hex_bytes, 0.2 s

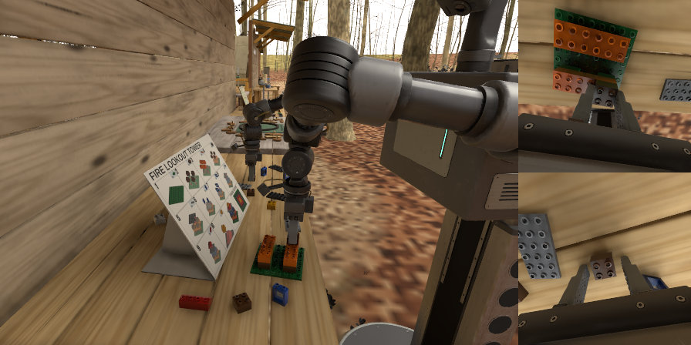R -27 458 1215, 0 100 0, 10 0 100, 50. L 96 412 652, 0 100 0, 20 0 98, 31. Base. Camera 1237, 0 34 94, 100 -1 0

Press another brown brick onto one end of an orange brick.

7FF805803800800800E9D800800800800800800961800800800
